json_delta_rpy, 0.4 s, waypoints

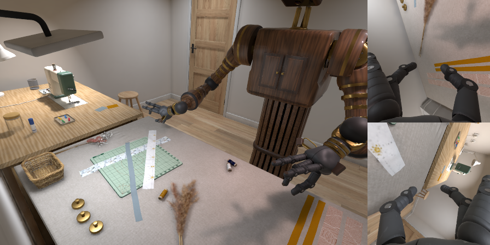R 395 -643 110, 18 -86 -48, 44 -36 82, 50, tips 0 -35 145, 23 102 130, 0 33 147, -23 100 131. L 619 242 260, 61 -37 -70, -61 35 -71, 50, tips 0 35 145, 23 -102 129, 0 -33 147, -23 -103 129. Camera 1168 295 687, -67 -59 -46, -67 74 3

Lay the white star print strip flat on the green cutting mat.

{"right": {"position": {"x": 41.3, "y": 50.4, "z": 92.8}, "rotation": {"roll": 3.6, "pitch": -10.8, "yaw": 2.7}, "thumb": {"thumb_x": 0.0, "thumb_y": -0.5, "thumb_z": -0.4}, "index": {"index_x": 0.0, "index_y": 0.3, "index_z": -0.3}, "middle": {"middle_x": 0.0, "middle_y": 0.9, "middle_z": -0.1}, "ring": {"ring_x": 0.0, "ring_y": 2.5, "ring_z": -2.5}}, "left": {"position": {"x": 0.0, "y": 0.1, "z": 0.0}, "thumb": {"thumb_x": 0.0, "thumb_y": 0.0, "thumb_z": 0.1}, "index": {"index_x": 0.0, "index_y": -0.4, "index_z": -0.2}, "middle": {"middle_x": 0.0, "middle_y": -0.3, "middle_z": 0.0}, "ring": {"ring_x": 0.0, "ring_y": 0.7, "ring_z": 0.5}}}
